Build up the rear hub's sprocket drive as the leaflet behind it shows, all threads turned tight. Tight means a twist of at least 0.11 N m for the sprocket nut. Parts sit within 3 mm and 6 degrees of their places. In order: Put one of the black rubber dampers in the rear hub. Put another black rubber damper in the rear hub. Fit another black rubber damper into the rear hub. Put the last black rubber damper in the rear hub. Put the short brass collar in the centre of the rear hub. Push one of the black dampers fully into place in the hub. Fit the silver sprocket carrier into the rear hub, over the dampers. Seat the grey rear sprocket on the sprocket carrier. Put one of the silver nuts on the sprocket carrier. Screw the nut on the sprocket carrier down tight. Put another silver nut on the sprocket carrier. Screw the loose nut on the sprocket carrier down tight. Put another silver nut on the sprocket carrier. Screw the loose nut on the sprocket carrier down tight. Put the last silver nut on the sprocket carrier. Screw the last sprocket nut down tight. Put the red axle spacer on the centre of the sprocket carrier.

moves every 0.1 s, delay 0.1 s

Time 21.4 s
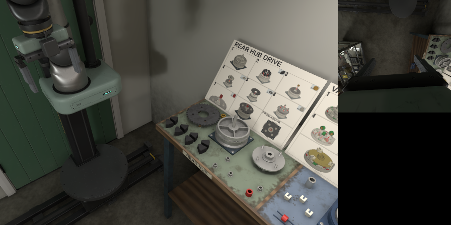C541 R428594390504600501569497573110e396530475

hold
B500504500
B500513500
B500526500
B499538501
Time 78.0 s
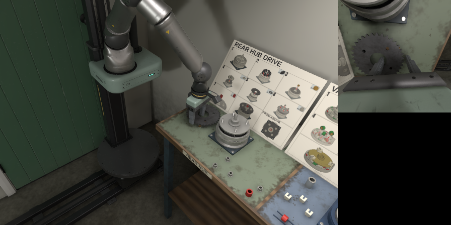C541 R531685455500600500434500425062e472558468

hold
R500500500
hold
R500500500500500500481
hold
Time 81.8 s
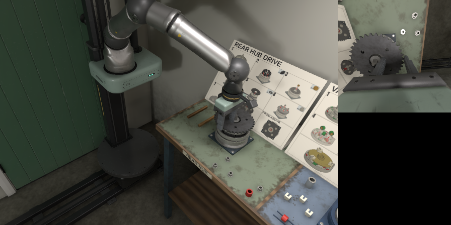C541 R554663422500600499422500437052e479570461

hold
hold
R500500500500500500510
R500500500500500500505
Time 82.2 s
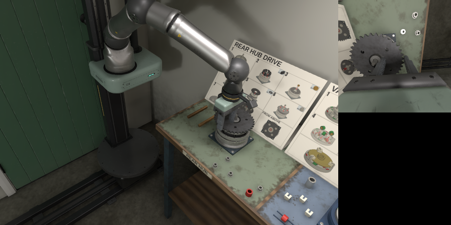C541 R554663423500600499422500437052e479570461

R500499500
R501494501502500499500
R499488500503500497500
R497490498507500492500
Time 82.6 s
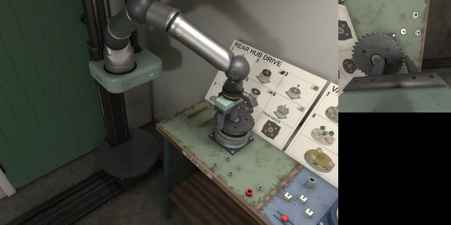C541 R554661423501600501423501437057e479570461

R495495497512500485500
R494498495517500479500
R493498494520500475479
R492499494522500473500e446536465
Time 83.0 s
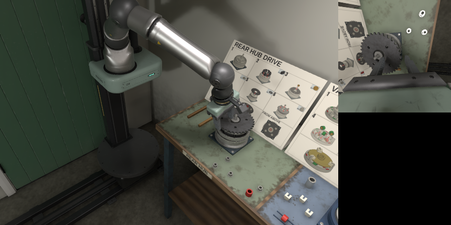C541 R552658421526594521427533440054e466571454

R492499494522500473480e448546467
R493500494522500473500e454555471
R495503496522500473500
R496505496522500472500
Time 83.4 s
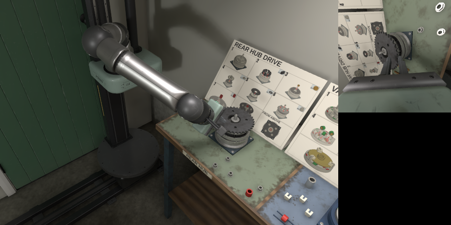C541 R548658418559565548450576459019e444590440

R496507497522500472500
R496509497521500474500
R496508497520500477500
R502506502515500483500
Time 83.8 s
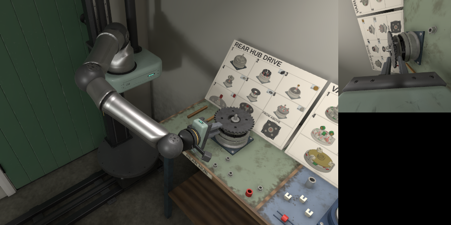C541 R546661417576519562486598488019e434620434

R509504508509500489500
R513502511504500494500
R513501510
R508500507
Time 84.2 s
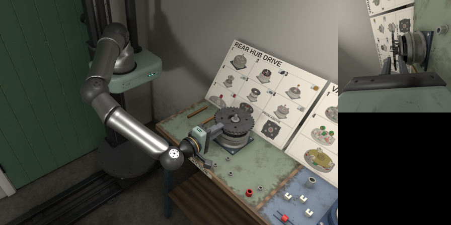C541 R550662420578500563500600500019e435635434

R503500503
hold
hold
R500500500500500500481
hold
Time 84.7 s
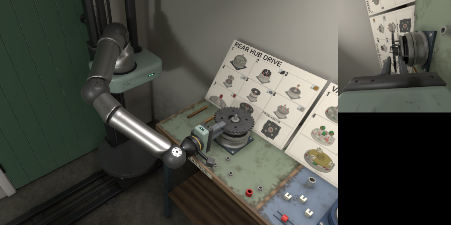C541 R552662421578500563500600500019e436635434

hold
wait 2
R502500501
R503500502
R504502503
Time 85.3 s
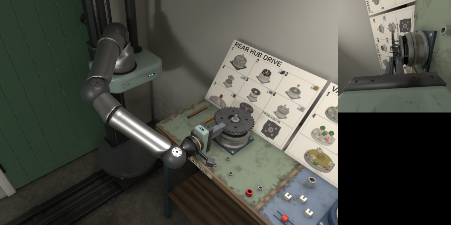C541 R552662421578500563500600500006e436635434

R503504503
R502508502
R501511501
R500505500
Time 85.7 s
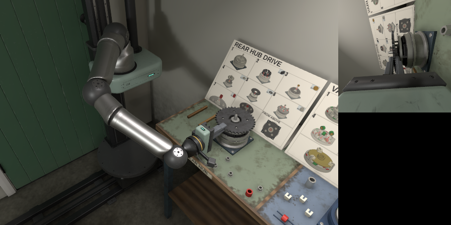C541 R553665422578500563500600500006e437636434

R500504500
R500503500
hold
R500501500500500501500
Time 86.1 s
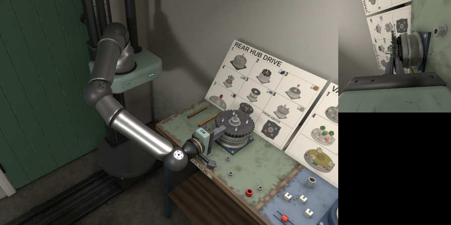C541 R553667422578500563501600500006e438638435

hold
R500501500500500500510
R500501500500500500509
hold
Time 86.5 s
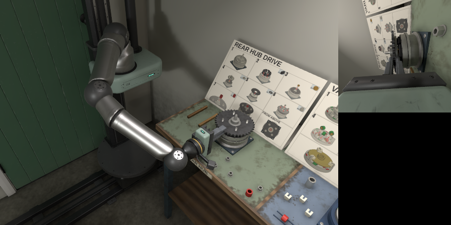C541 R553667422578499563500600500016e438638435

hold
hold
R495500496
R489500491
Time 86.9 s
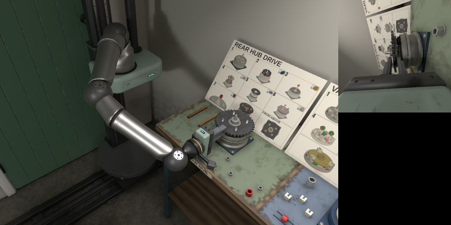C541 R553667422578500563500600500015e438638435

R483501486498499502500e495499500
R482502484494498504500
R490505488483496508500
R500510492471494514509
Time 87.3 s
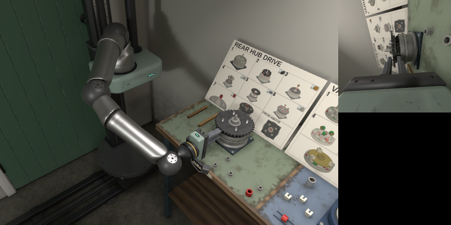C541 R546667416577505564497600496015e436636434

R506512492462494518500
R507513490457495518500
R507511488455494515500
R507509486456492511500e514448510
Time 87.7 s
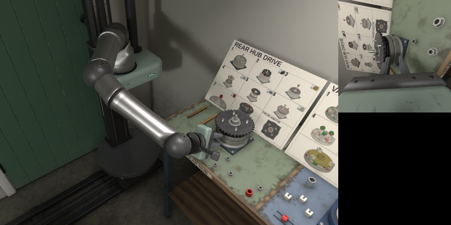C541 R548673412564555553477580445024e442613434

R508507486460486505500
R510506489466479500500
R511505492474470496500
R510504494481463494500
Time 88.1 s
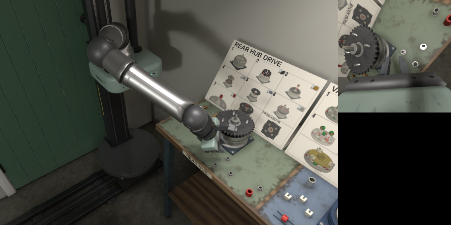C541 R552676407551583522490531406024e448597438

R510504495487459493500
R509503497491457493500
R507503499494460493500
R506503499497467493500
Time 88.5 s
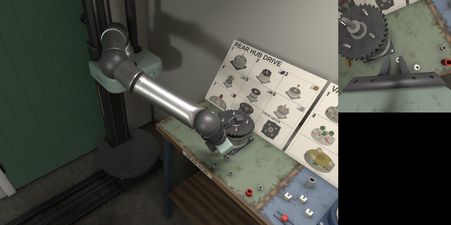C541 R556678405544584533550508414024e458609437

R504506499498478495500
R502511500499489498500
R500508500
hold
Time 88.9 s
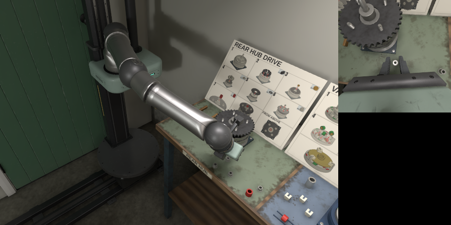C541 R558680404536582545577501437024e471619439

hold
R499505499499500500500
R499511499
R499513499
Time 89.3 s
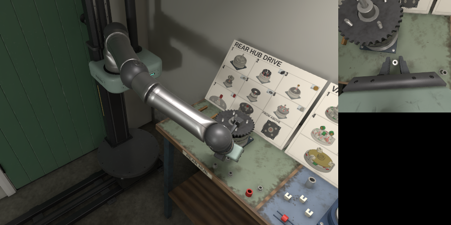C541 R557682404536582544578500437024e471620439

R500512499
R500507500
hold
hold
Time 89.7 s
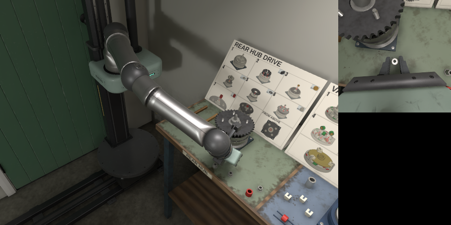C541 R557687404536582544578500437024e471622439

hold
R500500500500500500484
hold
hold
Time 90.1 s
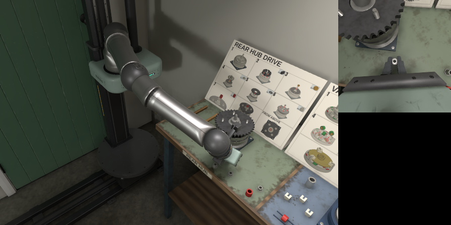C541 R557687404536582544578500437013e471622439

hold
R500499500
R500494500
R500487500
R500474500
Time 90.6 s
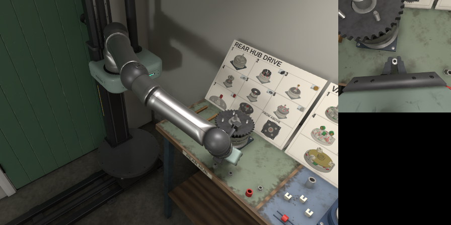C541 R557685404536582544578500437013e471622439

R500463501e496483499
R502455505500502500500
R505453511500505500500
R510457522500509499500
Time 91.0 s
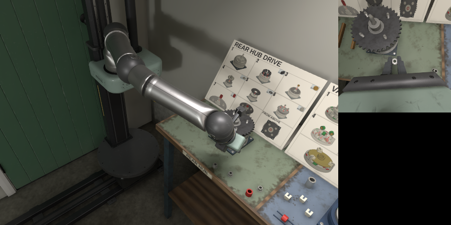C541 R558668405537582543576500435013e468613439

R514465531501513499500
R513474531501513500500
R511484526500511500500
R507496516500507500500
